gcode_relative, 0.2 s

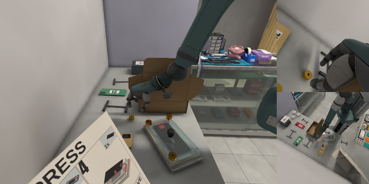R 512 328 72, 17 12 -98, 81 55 21, 23, tips 15 21 124, 15 73 126, 6 44 74. Base. Camera 78 664 452, 68 -55 -49, -62 -78 1

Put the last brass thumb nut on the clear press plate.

G91 G1 X7.4 Y4.8 Z-15.0 A-2.8 B4.3 C0.0 S22.9
